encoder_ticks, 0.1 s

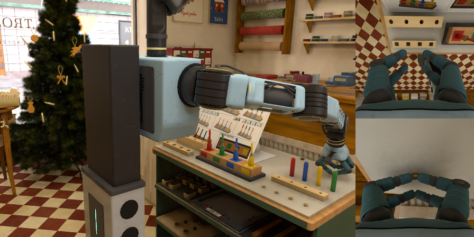R joints 82 33 -108 49 -83 51 96, 665 -300 21, 31 5 -95, -18 98 0, 6, tips 19 -10 109, 19 12 109, -19 7 108, -19 -6 108. L joints 117 77 -111 129 -82 91 -40, 371 281 195, 0 -1 -100, 0 -100 1, 30, tips 18 23 131, 19 -23 131, -19 -23 131, -19 23 131. Torso joints 689. Base. Camera -482 -802 481, 60 77 -23, 79 -61 1
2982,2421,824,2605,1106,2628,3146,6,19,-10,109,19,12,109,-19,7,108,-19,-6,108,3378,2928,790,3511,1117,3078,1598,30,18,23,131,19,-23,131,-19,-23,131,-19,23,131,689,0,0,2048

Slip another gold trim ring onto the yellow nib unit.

3030,2448,825,2656,1100,2666,3167,0,19,-8,108,19,8,107,-19,4,107,-19,-3,107,3378,2928,790,3511,1116,3078,1598,30,18,24,131,19,-23,131,-19,-22,131,-19,23,131,689,0,0,2048
